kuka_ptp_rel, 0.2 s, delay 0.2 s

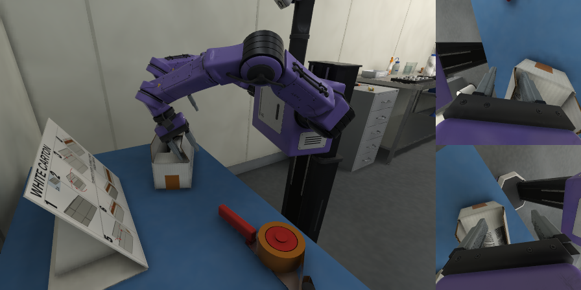R joints 116 41 71 93 0 -130 15, 435 -176 191, -46 6 -88, -88 11 47, 94. L joints 127 11 43 80 8 -109 -23, 461 94 143, -46 6 -89, 88 -12 -46, 51. Torso joints 648. Base. Camera 530 757 473, -23 -88 -42, -97 24 1

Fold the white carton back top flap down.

R: PTP_REL {A1 -0.11, A2 -0.08, A3 -0.02, A4 -0.20, A5 -0.04, A6 0.00, A7 -0.14}
L: PTP_REL {A1 -0.35, A2 -0.80, A3 0.03, A4 -1.89, A5 1.09, A6 -1.45, A7 0.28}
L: GRIP(90.5)
